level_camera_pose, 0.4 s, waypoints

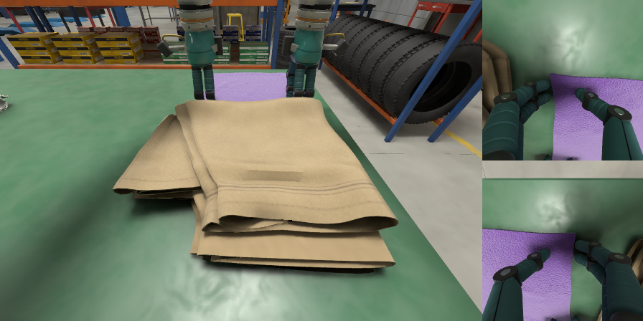R 127 201 434, -3 100 3, 6 3 -100, 37, tips 0 -28 145, 12 27 146, -12 26 146. L -76 201 426, 2 100 3, -3 -3 100, 38, tips 0 28 146, 12 -28 147, -12 -26 147. Base. Head 0 43. Camera 1039, 0 68 73, 100 0 0
R532550358497600503506503400037t500500500i500500500m500500500 L481550357502600503497497600038t500500500i500500500m500500500 B500500500 E500500

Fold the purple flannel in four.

R532551360497600504506504400025t500508500i500495500m500494500 L481551358502600504497496600025t500492500i500506500m500507500
